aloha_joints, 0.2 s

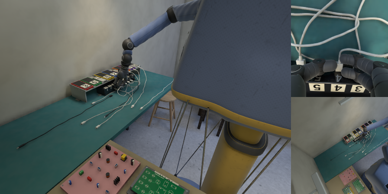R joints 83 47 -116 103 -50 -22 52, 746 -284 25, 25 4 -97, 1 100 4, 6, tips 0 -16 159, 15 9 161, -15 15 160. Torso joints 849. Base. Camera -7 686 629, 40 -77 -49, -87 -49 5
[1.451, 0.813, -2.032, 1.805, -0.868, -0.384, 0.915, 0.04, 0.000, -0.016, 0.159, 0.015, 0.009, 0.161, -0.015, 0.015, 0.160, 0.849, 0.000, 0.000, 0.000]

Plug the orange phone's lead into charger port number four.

[1.451, 0.809, -2.030, 1.794, -0.867, -0.378, 0.911, 0.00, 0.000, 0.003, 0.147, 0.015, -0.008, 0.151, -0.015, -0.001, 0.151, 0.849, 0.000, 0.000, 0.000]
